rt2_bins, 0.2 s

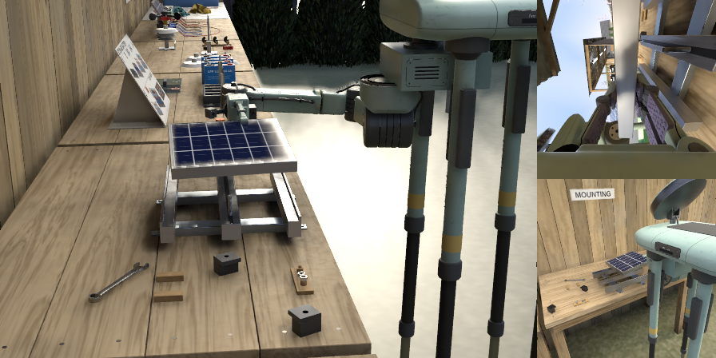R 554 -131 160, -6 99 -9, 0 -9 -100, 25. Base. Camera 653 1662 599, -8 -95 -31, -100 9 -1

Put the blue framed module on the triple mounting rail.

0 128 132 125 128 128 127 252 128 128 128
